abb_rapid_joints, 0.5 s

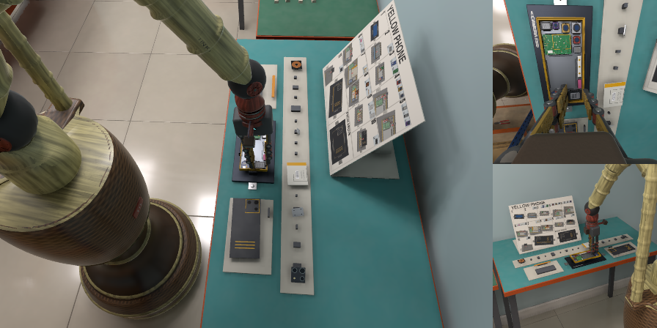R joints -23 17 30 103 -16 27 -61, 530 173 51, 12 -8 -99, 98 14 10, 33. Torso joints 178. Base. Camera 612 -294 835, -13 49 -86, 98 19 -3
MoveAbsJ [-22.6,17.3,29.6,102.9,-15.7,26.5,-61.4], vmax, fine, tool0;
g_MoveTo 32.6;
Set_torso [177.9];
Set_base [0.0,0.0,0.0];

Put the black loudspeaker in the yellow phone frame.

MoveAbsJ [-21.9,17.9,28.5,102.6,-12.1,28.6,-65.3], vmax, fine, tool0;
g_MoveTo 34.4;
